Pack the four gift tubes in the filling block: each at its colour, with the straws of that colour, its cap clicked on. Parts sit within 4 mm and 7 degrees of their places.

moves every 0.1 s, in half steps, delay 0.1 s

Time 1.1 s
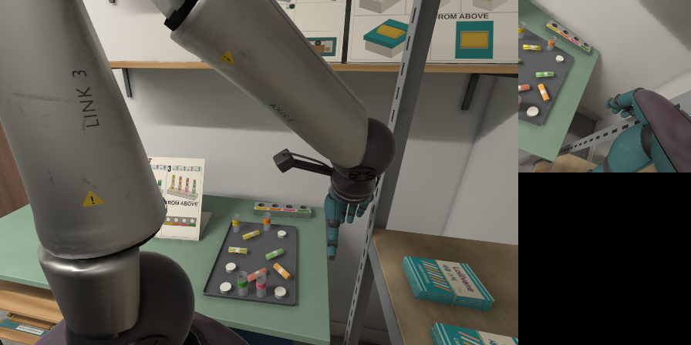C523 R536574357500600500532500595096t515488623i521606624m504606625r487607622l472604602e468468300

hold
B503504502
B509515508
B517530515
R494500506 B523542521
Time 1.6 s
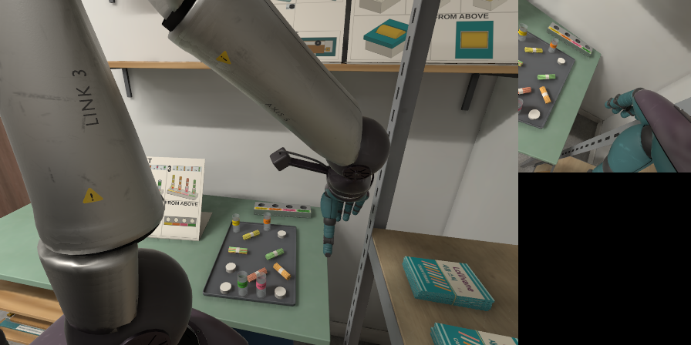C523 R531574363500600500530500595096t515488623i521606624m504606625r487607622l472604602e463468305

B526547523
B525545523
B520536519
B513523512
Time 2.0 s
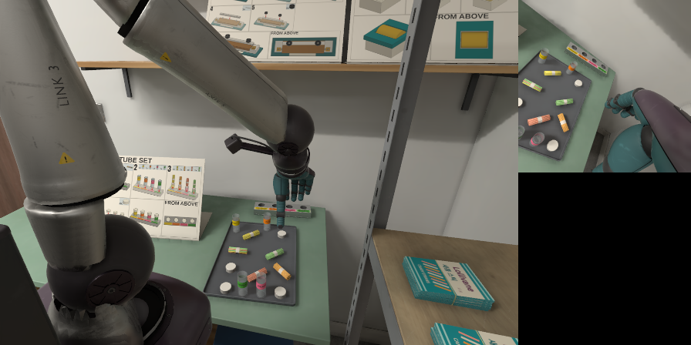C523 R510574384500600499524500597096t515488623i521606624m504606625r487607622l472604602e448468320

hold
hold
hold
hold
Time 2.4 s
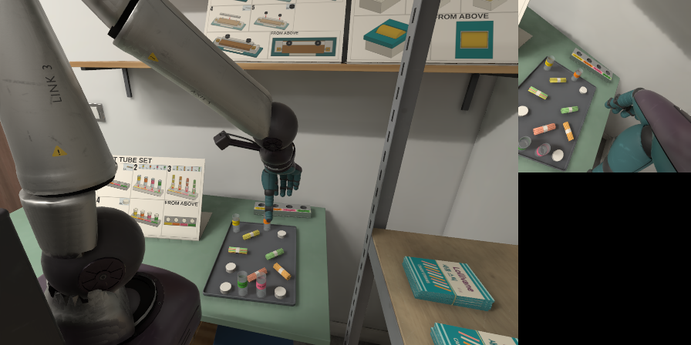C523 R509574385500600500523500597096t515488623i521606624m504606625r487607622l472604602e446468322

hold
hold
hold
hold
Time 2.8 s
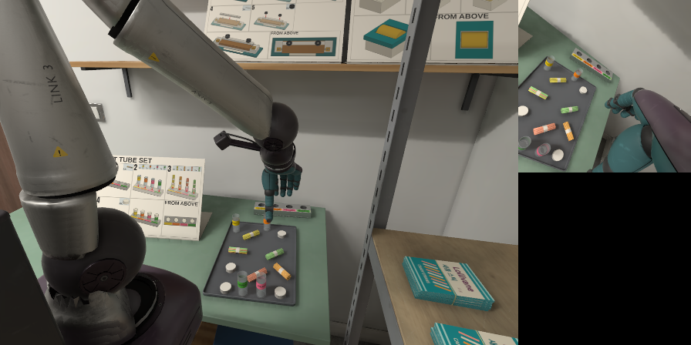C523 R509574385500600500523500597096t515488623i521606624m504606625r487607622l472604602e446468321

hold
Ri499500500m500490500r500497501
Ri497500500m500466493r500476499l501488505
Ri495500500m501446471r501442481l505457504
Ri495500500m502453457r502441455l507438480
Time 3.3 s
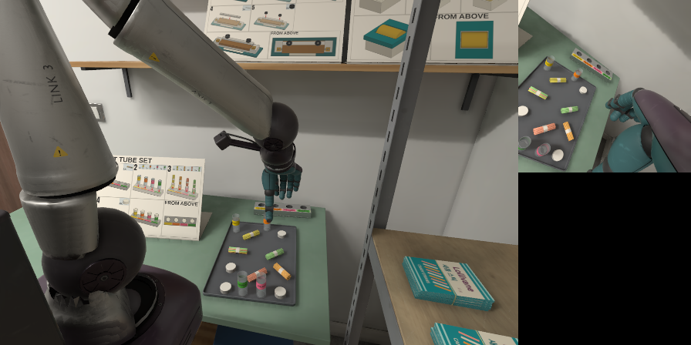C523 R509574385500600500523500597084t515488623i518605624m505568615r487574619l474585609e446468322

Rm501475463r503465451l505452456
Rl502480459
Rm501498493l500499478
Rm501500495l500502494
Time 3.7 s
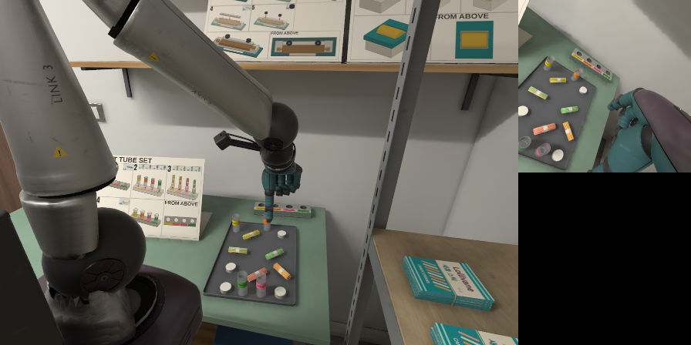C523 R509574385500600500523500597072t515488623i515605624m506543577r490539570l478538562e446468322

Rr500501496l501501496
Rm500500498
Rr500500498
Rr500500499
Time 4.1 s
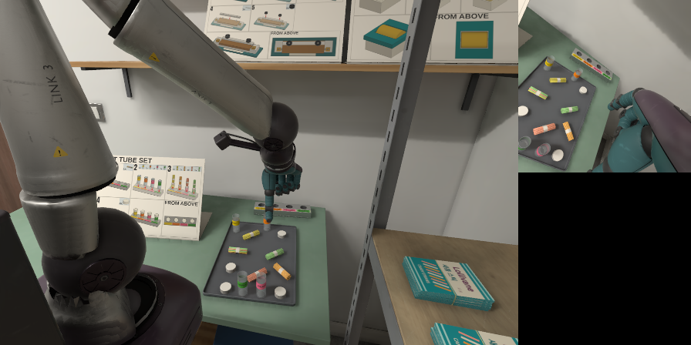C523 R509574385500600500523500597071t515488623i515605624m506543574r490540567l479539559e446468322

R500500500t500502501i500496501
R501508517t500512502i500483502
R502518543t500512501i500483501
R502536578500502500500t500512500i500487500
R502550609t500507500i500489500
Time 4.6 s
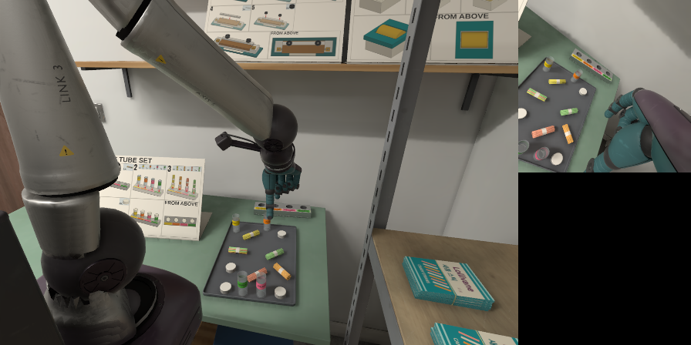C523 R509576391500600500523500597050t515500626i515587625m506543574r490540566l479539559e451468325

R503562630500504500500i500487500
R502566639t500504498i500489500
R496570642501506498500t500510500i500495500
R485570641t500512500i500498500
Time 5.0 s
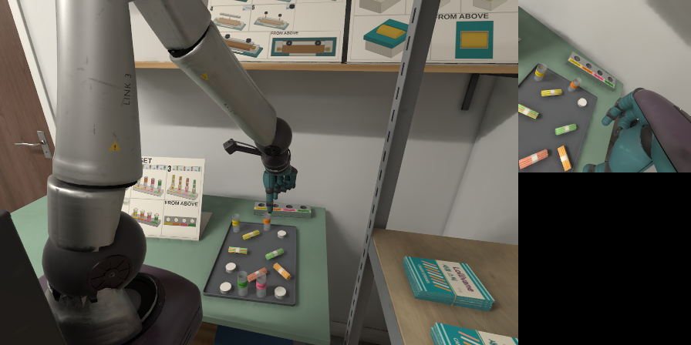C523 R509589417500600499526501597034t515510625i515574625m506543574r490540566l479539559e465472340

R468570635503506499500t500512500
R449570628503506499500t500503500i501493499m500500499
R428570620i500499500m500501500
R411568612503506499500t500505499i500495499m500501500
